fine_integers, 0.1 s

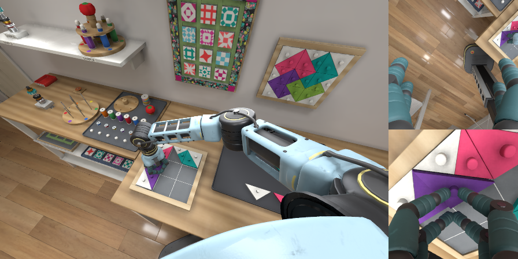R 446 16 46, -10 -3 -99, 24 -97 1, 7, tips 18 -10 131, 19 13 131, -19 5 130, -19 -6 130. L 472 392 552, 0 0 -100, 0 -100 0, 112, tips 19 66 131, 19 -66 131, -19 -66 131, -19 66 131. Base. Head -21 52. Camera 124 -25 685, 57 -22 -79, -36 -93 0
44553,1627,4577,30965,3726,-1645,700,1847,-1030,13083,1857,1289,13133,-1857,526,12996,-1857,-614,12979,47200,39202,55244,31410,-9,-35,11170,1857,6609,13105,1857,-6609,13104,-1857,-6609,13104,-1857,6612,13102,0,0,0,-3685,9082

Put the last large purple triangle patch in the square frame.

44731,1869,4295,30972,3721,-1620,0,1847,-982,13034,1857,1141,13083,-1857,431,12951,-1857,-517,12932,47219,39219,55229,31418,-8,-20,11170,1857,6609,13105,1857,-6609,13104,-1857,-6609,13103,-1857,6612,13102,-22,-8,-2,-3680,9080
